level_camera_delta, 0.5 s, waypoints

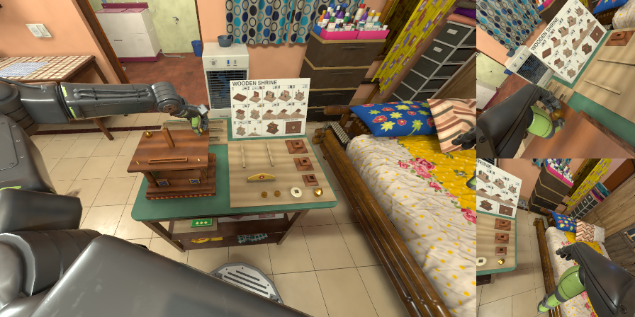R 425 235 192, 0 100 0, 55 0 84, 96, tips 15 -12 123, 21 106 124, 4 106 125, -13 107 122, -28 104 102. L -148 436 509, -1 100 0, -35 0 -93, 16, tips 17 -32 124, 24 -63 125, 5 -63 125, -10 -42 56, -22 -41 51. Base. Head 18 50. Camera 1417, 0 77 64, 100 0 0

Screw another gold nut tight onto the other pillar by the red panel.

R500500500 L501500501499575500485t500477491i498512496m500510496r500499499l500499499 B500500500
